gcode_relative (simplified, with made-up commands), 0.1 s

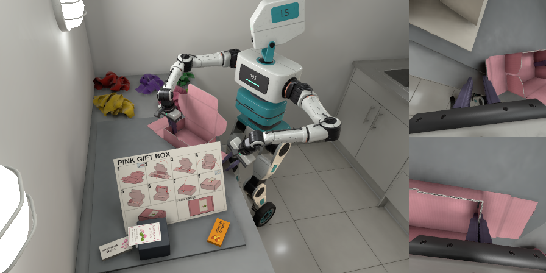R 529 -170 909, -20 -3 -98, 14 -99 0, 2. L 490 210 927, 13 -46 -88, 12 -87 47, 30. Base. Camera 1261 909 1932, -52 -58 -63, -78 63 6

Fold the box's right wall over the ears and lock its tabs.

T1 G91 G1 X0.0 Y0.0 Z0.0 A0.0 B0.0 C0.0 S0.0
T2 G91 G1 X1.7 Y-12.2 Z2.0 A-0.5 B0.9 C-0.4 S30.0
